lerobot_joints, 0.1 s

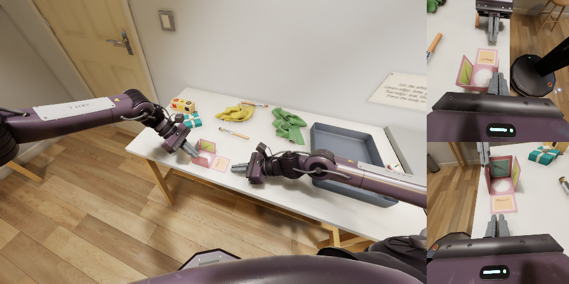R joints 28 81 -56 125 -22 4 -121, 438 -147 23, 41 71 -58, 86 -50 0, 5. L joints 100 26 -116 80 -43 52 -141, 498 0 70, -36 -61 -71, -86 51 0, 1. Torso joints 615. Base. Head -9 48. Camera 133 -14 544, 66 -10 -75, -16 -99 0
{"right_j1.pos": 27.6, "right_j2.pos": 80.7, "right_j3.pos": -55.7, "right_j4.pos": 124.6, "right_j5.pos": -21.9, "right_j6.pos": 4.0, "right_j7.pos": -121.2, "right_grip.pos": 5, "left_j1.pos": 100.0, "left_j2.pos": 25.9, "left_j3.pos": -116.2, "left_j4.pos": 79.6, "left_j5.pos": -42.8, "left_j6.pos": 51.9, "left_j7.pos": -141.3, "left_grip.pos": 1, "t1.pos": 615.2, "forward.pos": 0.0, "left.pos": 0.0, "turn_left.pos": 0.0, "pan.pos": -9.1, "tilt.pos": 48.0}

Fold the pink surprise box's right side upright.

{"right_j1.pos": 27.2, "right_j2.pos": 80.4, "right_j3.pos": -56.0, "right_j4.pos": 124.1, "right_j5.pos": -21.4, "right_j6.pos": 4.2, "right_j7.pos": -121.8, "right_grip.pos": 0, "left_j1.pos": 100.0, "left_j2.pos": 25.8, "left_j3.pos": -116.1, "left_j4.pos": 79.6, "left_j5.pos": -42.8, "left_j6.pos": 51.8, "left_j7.pos": -141.2, "left_grip.pos": 1, "t1.pos": 615.2, "forward.pos": -0.1, "left.pos": -0.2, "turn_left.pos": 0.0, "pan.pos": -9.0, "tilt.pos": 47.9}
